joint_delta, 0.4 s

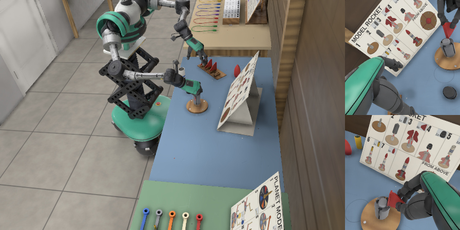R joints 54 52 -28 68 87 -66 -10, 626 -360 142, -4 40 -91, 98 21 4, 0, tips 15 39 124, 24 53 125, 7 52 125, -10 43 56, -22 42 51. L joints 96 3 -84 79 52 -77 64, 557 -142 200, 0 0 -100, -97 25 0, 96, tips 15 12 123, 23 -106 124, 6 -106 125, -10 -40 66, -21 -39 60. Torso joints 211. Base. Camera 1120 -1612 1193, -35 66 -67, 92 38 -10

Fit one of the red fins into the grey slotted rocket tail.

R494499501499500505497500t501511496i499494498m499493496r500500500l500500500 Lt500500500i500500500r500500500l501500501
